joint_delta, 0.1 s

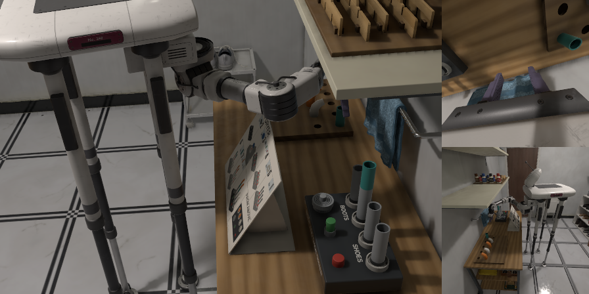R joints 67 98 -86 114 90 -86 66, 717 -89 206, 16 -6 -99, 32 95 -1, 53. Torso joints 667. Base. Camera 47 -1393 1091, 15 80 -58, 97 -23 -7

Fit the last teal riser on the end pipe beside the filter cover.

R426497478485473515571500 T498
